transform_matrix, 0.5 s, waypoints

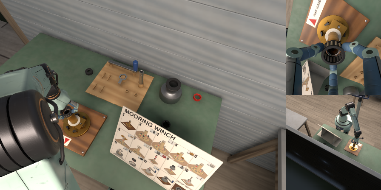R 306 381 185, -1 2 -100, 100 -1 -1, 42, tips 0 -30 146, 26 14 146, -25 14 146. Base. Camera 144 -37 867, 48 18 -86, 40 -92 4
matrix: 0.007 1.000 -0.006 0.306 1.000 -0.007 0.020 0.381 0.020 -0.006 -1.000 0.185; gripper: 0.042; thumb: 0.000 -0.030 0.146; index: 0.026 0.014 0.146; middle: -0.025 0.014 0.146
base: 0.000 0.000 0.000

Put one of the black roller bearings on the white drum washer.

matrix: 0.007 1.000 -0.005 0.306 1.000 -0.007 0.022 0.382 0.022 -0.005 -1.000 0.146; gripper: 0.027; thumb: 0.000 -0.019 0.142; index: 0.013 0.007 0.141; middle: -0.011 0.007 0.140
